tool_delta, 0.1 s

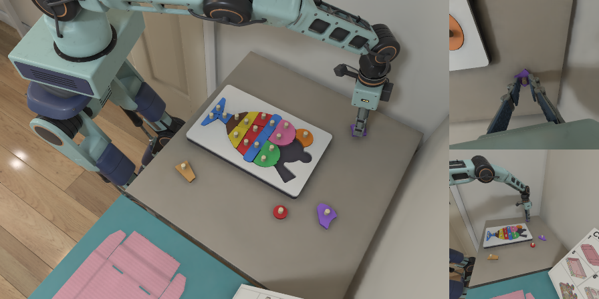R 375 854 595, 15 99 -7, 42 0 91, 23. Base. Camera 1634, 0 86 52, 100 0 0

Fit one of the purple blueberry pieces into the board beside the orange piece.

R501501504500500500478 B500500500
